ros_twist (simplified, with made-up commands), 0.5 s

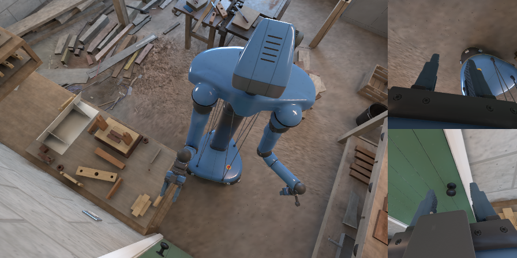R 593 -271 1256, 96 -12 -27, -16 -97 -16, 60. L 320 501 796, 1 0 -100, 24 -97 0, 45. Base. Camera 703 -172 2443, -39 -5 -92, -24 97 5

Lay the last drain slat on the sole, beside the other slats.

right_twist: {linear: {x: -0.001, y: 0.000, z: 0.000}, angular: {x: 0.00, y: 0.00, z: 0.00}}
right_gripper: {position: 0.060}
left_twist: {linear: {x: 0.000, y: 0.000, z: 0.000}, angular: {x: 0.00, y: 0.00, z: 0.00}}
left_gripper: {position: 0.045}
cmd_vel: {linear: {x: -0.017, y: -0.047}, angular: {z: 0.000}}
